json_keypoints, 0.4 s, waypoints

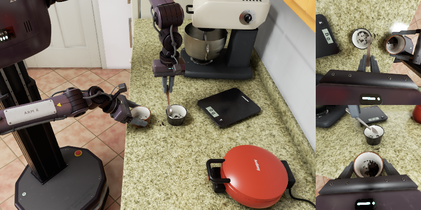R 453 226 35, 43 66 -62, 84 -54 0, 83. L 498 333 125, 3 -4 -100, -65 -76 1, 11. Camera 962 -299 762, -46 57 -68, 77 64 2
{"right": {"points": [401.8, 146.8, 108.7, 409.9, 254.1, 34.8, 496.3, 198.2, 34.8]}, "left": {"points": [493.8, 336.9, 244.5, 487.5, 320.6, 124.8, 507.6, 344.4, 124.6]}}

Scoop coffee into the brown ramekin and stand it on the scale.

{"right": {"points": [401.3, 146.5, 108.7, 414.9, 250.5, 35.0, 490.5, 201.6, 35.0]}, "left": {"points": [500.0, 345.3, 241.8, 502.9, 337.1, 121.7, 512.7, 354.7, 122.5]}}
